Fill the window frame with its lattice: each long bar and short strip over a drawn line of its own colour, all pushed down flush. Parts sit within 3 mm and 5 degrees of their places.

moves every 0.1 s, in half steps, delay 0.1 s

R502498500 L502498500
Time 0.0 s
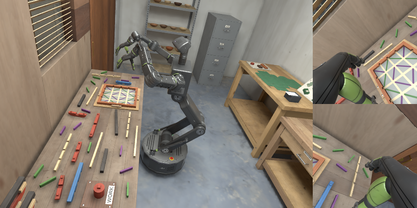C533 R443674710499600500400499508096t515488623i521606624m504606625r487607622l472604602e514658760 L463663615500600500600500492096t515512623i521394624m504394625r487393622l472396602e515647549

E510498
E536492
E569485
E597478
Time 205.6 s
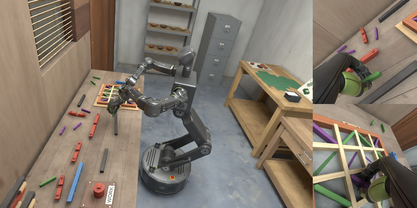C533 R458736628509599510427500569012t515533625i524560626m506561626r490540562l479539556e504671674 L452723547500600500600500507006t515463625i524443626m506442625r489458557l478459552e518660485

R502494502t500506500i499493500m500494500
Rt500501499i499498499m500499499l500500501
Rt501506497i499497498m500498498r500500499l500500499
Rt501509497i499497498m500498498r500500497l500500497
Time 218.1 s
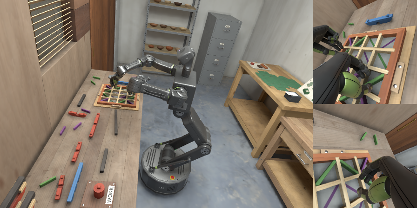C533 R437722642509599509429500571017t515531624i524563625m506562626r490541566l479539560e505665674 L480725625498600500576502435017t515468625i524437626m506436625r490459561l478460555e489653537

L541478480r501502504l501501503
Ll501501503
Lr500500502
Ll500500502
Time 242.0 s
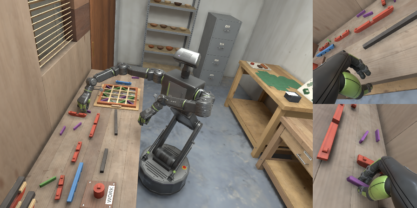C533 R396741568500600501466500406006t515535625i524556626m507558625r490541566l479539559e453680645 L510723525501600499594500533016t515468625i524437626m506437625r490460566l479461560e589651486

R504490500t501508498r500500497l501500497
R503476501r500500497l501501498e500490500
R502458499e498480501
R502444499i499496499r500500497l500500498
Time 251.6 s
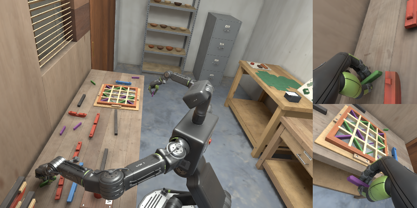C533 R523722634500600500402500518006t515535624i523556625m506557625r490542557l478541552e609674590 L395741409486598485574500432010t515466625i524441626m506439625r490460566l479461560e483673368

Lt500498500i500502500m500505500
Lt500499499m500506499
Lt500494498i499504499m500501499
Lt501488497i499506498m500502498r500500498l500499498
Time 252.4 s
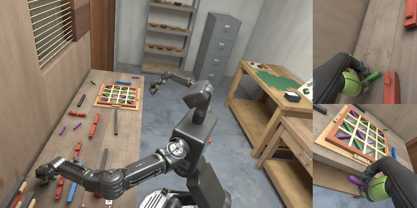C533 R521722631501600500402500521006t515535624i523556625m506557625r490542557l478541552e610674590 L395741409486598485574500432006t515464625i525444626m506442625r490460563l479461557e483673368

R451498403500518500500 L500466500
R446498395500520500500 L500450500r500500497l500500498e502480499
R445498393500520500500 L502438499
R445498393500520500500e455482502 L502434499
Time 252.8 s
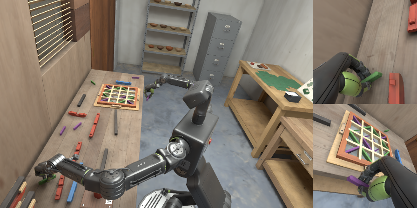C533 R508722607501600501406501535006t515536625i524556626m507557625r490542557l478541552e607673590 L395731409486598485574500432006t514464625i524444626m506442625r491460559l479460553e484669367

R447498394498520501500 L502440499r499499499l500499499
R446496395498520501500 L502454499
R445498393498520501500
R445498393500520500500 Lr500499499l500499499
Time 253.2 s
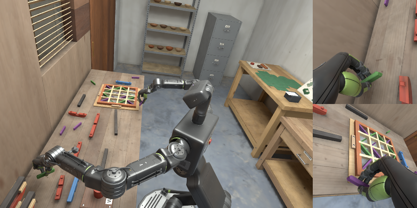C533 R498722588501600500411501547006t515536625i524556626m507557625r490542557l478541552e593670590 L395723409486598485574500432006t514464625i524444626m506442625r490459558l479459553e485668366

R445500393500522500500e400482480
R446500395500522500500
R446498397500520500500 L503496501
R449498398498518501500
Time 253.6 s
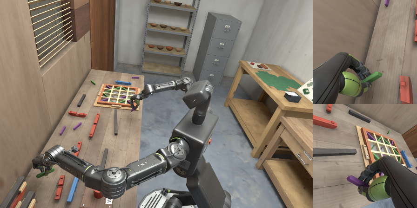C533 R486722565501600501420500560006t515536625i524556626m507557625r490542557l478541552e571667584 L394723409486598485574500432006t514464625i524444626m506442625r490458557l478459552e485668366

R451498403498518501500e398492446
R461498421500516500500
R474498446501512502500
R487498471
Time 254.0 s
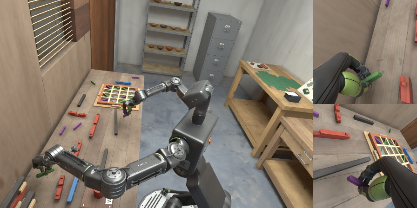C533 R475722545501600500428500569006t515536625i524556626m507557625r490542557l478541552e554666575 L394723409486598485574500432006t514464625i524444626m506442625r490458557l478459552e485667366

hold
hold
R503498503
hold
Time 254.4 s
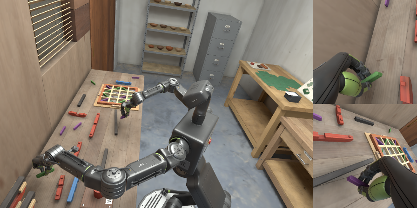C533 R474722543500600500429500570006t515536625i524556626m507557625r490542557l478541552e552666574 L395723409486598485574500432006t514464625i524444626m506442625r490458557l478459552e485667366

hold
hold
R503498503
R504500505
hold
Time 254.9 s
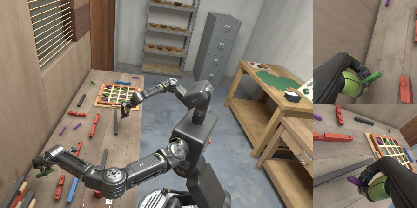C533 R474722543500600500429500570006t515536625i524556626m507557625r490542557l478541552e553666574 L395723409486598485574500432006t514464625i524444626m506442625r490458557l478459552e485667366

R503498501
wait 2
B502496500
Rt502509498i498495499m499497499 B506489500
B510481501
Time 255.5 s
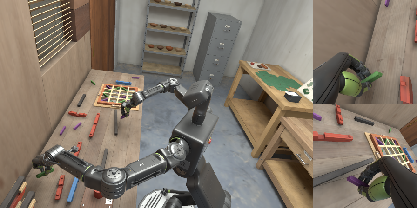C533 R474722544500600501429500570006t515536625i524556626m507557625r490542557l478541552e553666576 L395723410486598485574500432006t514464625i524444626m506442625r490458557l478459552e485667368

B514474501
B517467501
B520461501
B524455502
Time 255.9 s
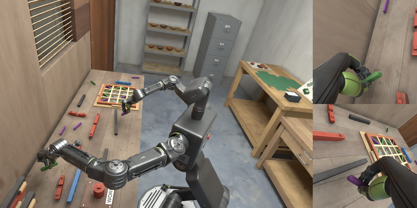C533 R474722558500600500429500570006t515536625i523557626m506557625r490542557l478541552e553666592 L395723424486598485574500432006t514464625i524444626m506442625r490458557l478459552e486667384

B526450502
B529445502
B530442501
B532439501
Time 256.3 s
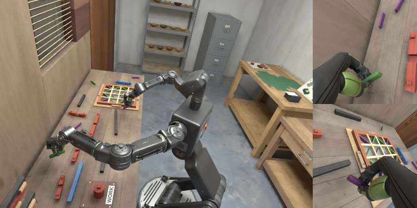C533 R475722582500600500428500569006t515536625i523557626m506557625r490542557l478541552e553666617 L396723448486598485574500433006t514464625i524444626m506442625r490458557l478459552e487667409

B533438502
B533438502
B533438502
B532440502
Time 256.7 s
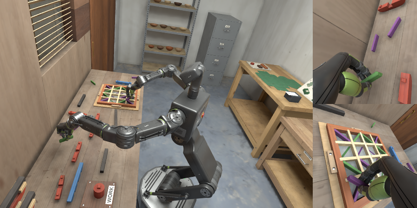C533 R475722612500600500428500569006t515536625i523557626m506557625r490542557l478541552e553666648 L397723477486598485575500433006t514464625i524444626m506442625r490458557l478459552e488667439

B531441502
B529445502
B527449502
Rt501508497i499494497 B524453501
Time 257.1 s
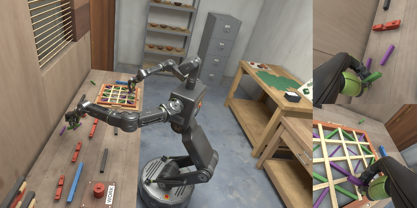C533 R475722640500600500427500569006t515536625i523557626m506557625r490542557l478541552e552666675 L398723505486598484575500434006t514464625i524444626m506442625r490458557l478459552e489667466

B522458501
B519464501
B515471501
B511479501
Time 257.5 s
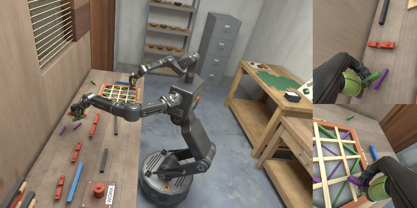C533 R475722659500600500427500568006t515536624i523556625m506557625r490542557l478541552e552666693 L398723523486598484575500434006t514464625i524444626m506442625r490458557l478459552e490667483

B507487501
B503494500
hold
hold
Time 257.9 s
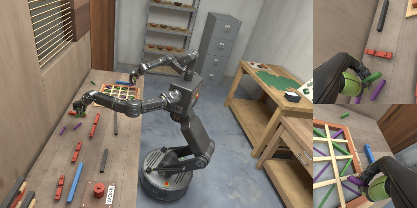C533 R475722665500600500427500568006t515536624i523556625m506557625r490542557l478541552e553666697 L399723529486598484575500434006t514464625i524444626m506442625r490458557l478459552e490667487

hold
hold
hold
hold
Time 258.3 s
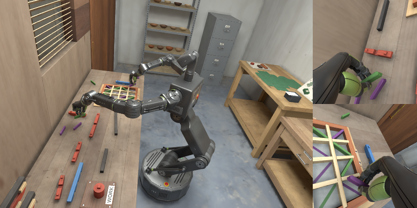C533 R475722664500600500427500568006t515536624i523556625m506557625r490542557l478541552e553666697 L398723528486598485575500434006t514464625i524444626m506442625r490458557l478459552e490667487

hold
hold
R509508494507500495500
R513520488513500488500
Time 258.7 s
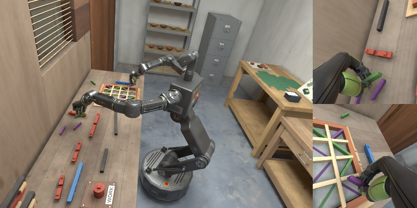C533 R475722664501600501427500568006t515536624i523556625m506557625r490542557l478541552e552666696 L399723528486598485575500434006t514464625i524444626m506442625r490458557l478459552e490667487

R511532489511500489500
R509534494506500493500
R506522498
R504506500
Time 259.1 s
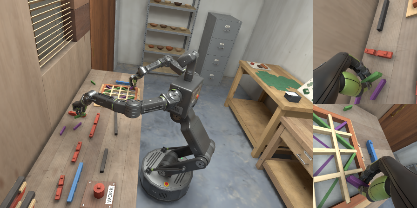C533 R477729663508599507427501568006t515536624i523556625m506557625r490542557l478541552e548668693 L398723528486598485575500434006t514464625i524444626m506442625r490458557l478459552e490667487

hold
hold
R497500508503504501500
R491502515503506503500
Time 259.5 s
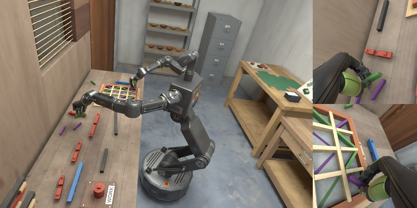C533 R477729663507599508427500569006t515536624i523556625m506557625r490542557l478541552e548669693 L399723528486598485575500434006t514464625i524444626m506442625r490458557l478459552e490667487

R494504511503504503500
R498506505
R501508502
R502510499
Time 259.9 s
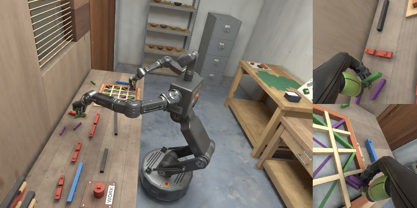C533 R475731665506599509429498571006t515536624i523556625m506557625r490542557l478541552e547670693 L398723528486598485575500434006t514464625i524444626m506442625r490458557l478459552e490667487

R500510496 Lt502492498i499507498m500503499r500499500
R498506494500502500500
R498506496
R502508499
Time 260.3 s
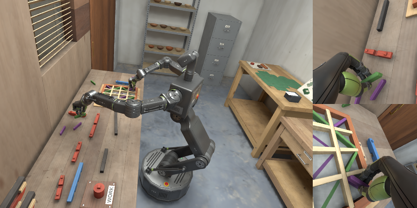C533 R475733664507599510430498571006t514536624i523556625m506557625r490542557l478541552e546671692 L399723528486598485575500434006t514465625i525445626m506442625r490458557l478459552e490667487

R503512501495498504500
R506514504492498507500
R506516504489500511500t501508498i499496499m500496498e514510514
R506518504489500511500
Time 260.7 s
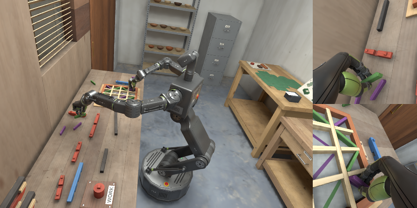C533 R475736664502600505429498571006t514536624i523556625m506557625r490542557l478541552e549673694 L399723528486598485575500434006t514465625i525445626m506442625r490457557l478459552e490668487

hold
R505506502
hold
hold
hold
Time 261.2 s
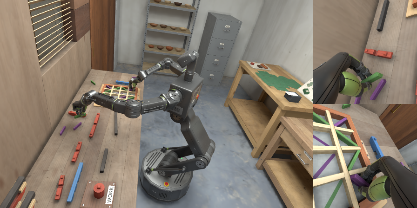C533 R475738664499600502429498571006t514536624i523556626m506557625r490542557l478541552e550674696 L399723528486598485575500434006t514465625i525445626m506442625r490457557l478459552e490668487

R503500501t501506498i500496499m500498499
R503498503t500502500i500499500m500499500
R505498502498500501500t500499500i500501500m500501500
R505496502495500504500t500497500i500503500m500503500
R505494502492498507500t500496500i500504500m500504500
R505490502490498508500t500497500
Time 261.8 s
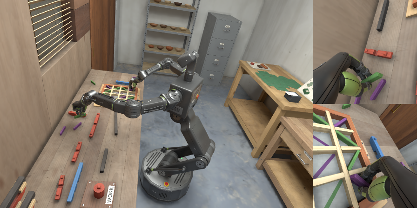C533 R475737664497600500429498571010t514533625i524558626m506559625r490542557l478541552e552674697 L398723528486598485575500434006t514465625i525445626m506442625r490457557l478459552e490668487

R504490505489498509500t500499500i499502500
R503492503490498508500i500502500r500500501l500500501
R503492501492496507500t501507500i500493499m500495500r500498509l501498507
R503494501495498504500i501493499m500495500l501498507
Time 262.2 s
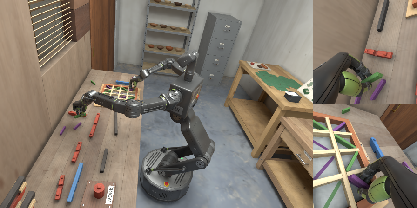C533 R475736665491599493428499569014t514532625i523561626m506561625r490542558l478541553e556675700 L399723528486598485575500434006t514465625i525445626m506442625r490457557l478459552e490668487

R503494501t501506500i500493500m500495500
Rt501503499i500498499m500499499
Rt501507497i499497498m500498498r500500499
Rt501510497i499496498m500497498r500500497l500500497
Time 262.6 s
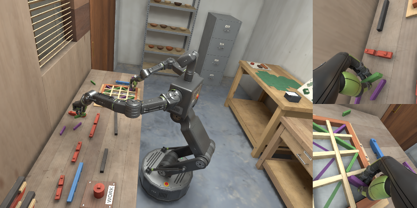C533 R475735665490599491428499569007t515535625i524557626m507558625r490540566l479539559e557675701 L398723528486598485575500434006t514465625i525445626m506442625r490457557l478459552e490668487

Rt501509497
Rr500500497
R502496499503500497500r500500497l501501498
R499492498508500493500
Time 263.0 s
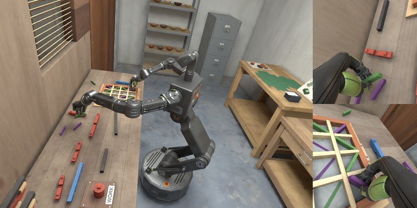C533 R475735664491599492428499569006t515536624i524557626m507558625r490540562l479539556e556675700 L399723528486598485575500434006t514465625i525445626m506442625r490457557l478459552e490668487

R498490496511500491500i499495498r500500497l500501498
R501490497511500489500
R503490501511500489500r500501498l500500498
R504492505510502492500
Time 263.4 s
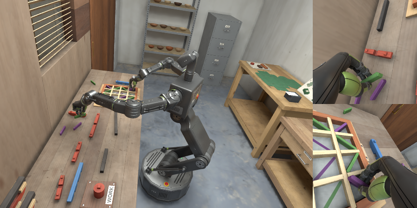C533 R475733664498600499428499569006t515536624i524557625m507558625r490540559l479540554e552672697 L398723528486598485575500434006t514465625i525445626m506442625r490457557l478459552e490668487

R507496506
R507500506t501508498r500501499l500501499
R506504504
R503508503
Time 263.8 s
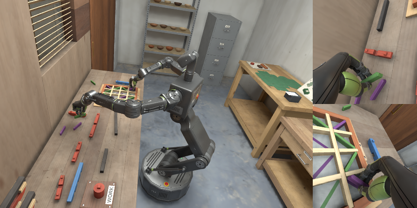C533 R475733665501600502428499569006t515536624i524557625m507558625r490542558l478541552e551672696 L398723528486598485575500434006t514465625i525445626m506442625r490457557l478459552e490668487

R502512499503500497500e487496488
R499516498508500493500e480496482
R499518498511500491500
R499518498511500491500
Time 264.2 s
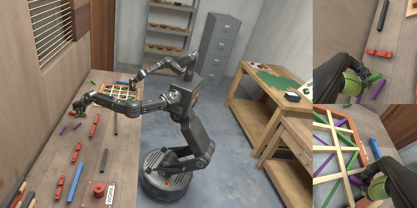C533 R475736665504600506428499569006t516536625i524557625m507558625r490542558l478541552e548672693 L399723528486598485575500434006t514465625i525445626m506442625r490457557l478459552e490668487

R501512497506500493500
hold
hold
Rt500506498i499497499 L521498535498520501500
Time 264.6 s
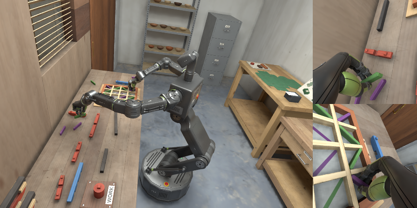C533 R475738664508599510428499570006t515536625i524557625m507558625r490542558l478541552e546672692 L399723528486598485575500434006t514465625i525445626m506442625r490457557l478459552e490668487

R503500501t500502500i500499500m500499500 L541498570499540503500
R503494501t500499500i500501500m500501500 L554498590499552503500t503491498
R503486501t500497500i500503500m500504500 L557496598499556503500e490494513
R503476501t500496500i500505500m500505500 L559498603499560503500
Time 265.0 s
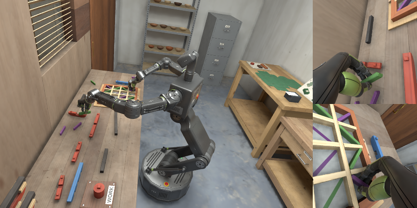C533 R475737664508599510428499569008t515534625i524558625m507558625r490542558l478541552e546672692 L406723543481597488552500415006t515465625i525445626m506442625r490457557l478459552e489668488

R503466501m500503500 L559498603500560504500
R504458498t500498500r500500502l500499502 L561500603500560504500
R502452499r500500504l500500503 L560498601500560504500
R503448501r500499503l500500503 L558498600502560504500e471500544
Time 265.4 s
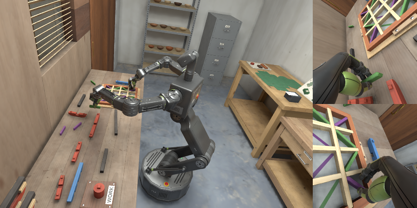C533 R475729664508599510428499569016t515531625i524562626m507562625r490541560l478541554e547668692 L420723569474596499505500400006t515465625i525445626m506442625r490457557l478459552e485668494

R503448501l500500503 L559498603502560504500e466500555
R503466501r500500502 L559498601502560504500e467500561
Rm499501500r500500502 L558500600501560502500
Rl500500501 L555502598503558503500
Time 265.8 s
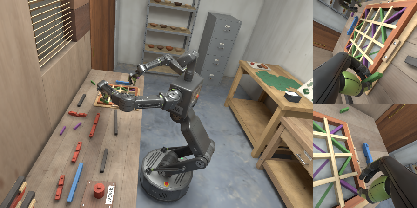C533 R475722664508599510428499569016t515531625i524562626m507562625r490541562l478541557e548664692 L430723588473596510466500406006t515465625i525445626m506442625r490457557l478459552e478668507

Rr499500502l500500501 L553508593503554503500
L542522571503542501500e479516565
Rr500500502l501498502 L528532547503528501500
R504496498 L516524524503516501500
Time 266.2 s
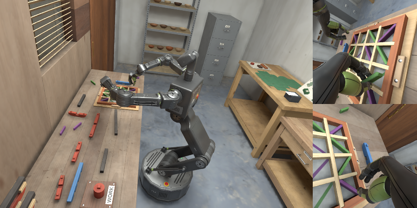C533 R475722665508599510428499569016t515531625i524562626m506563625r490541565l478541558e548665692 L440727606477595520435500424006t515465625i525445626m506442625r490457557l478459552e473672520

Rl500499501
hold
hold
Rl501500500
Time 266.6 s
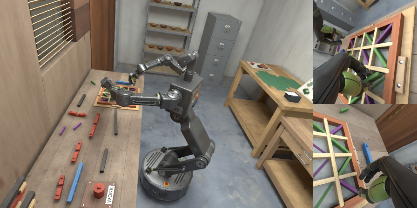C533 R475722664508599510428499569016t515531625i524562626m506563625r490541566l478539559e548664692 L441729608478595522431501427006t515465625i525445626m506442625r490457557l478459552e473673521

hold
L501498502
hold
hold
hold
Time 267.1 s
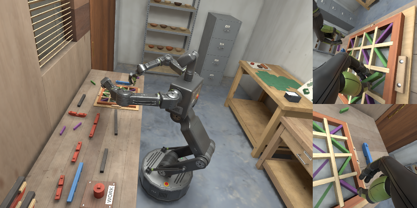C533 R475722664508599510428499569016t515531625i524562626m506563625r490541566l479539559e548664692 L441729609478595522432501427006t515465625i525445626m506442625r490457557l478459552e473673521

L500500500498494501500
L500500500497488499500
L500500500499486498500
L500500500499486498500
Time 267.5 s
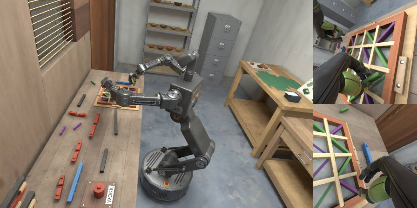C533 R475722664508599510428499569016t515531625i524562626m506563625r490541566l479539559e548664692 L440730608477595519438501422006t515465625i525445626m506442625r490457557l478459552e473673521

L502502499
L503504501500496500500
L503508501
L504510498
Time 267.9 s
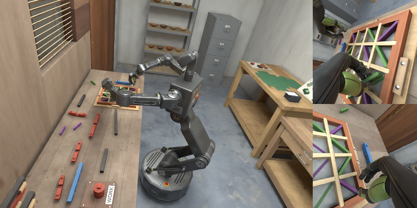C533 R475722664508599510428499569016t515531625i524562626m506563625r490541566l479539559e548664692 L440732608477596518440501420006t515465625i525445626m506442625r490457557l478459552e473673520

L507510497
L510506494
L507506495
L504508498
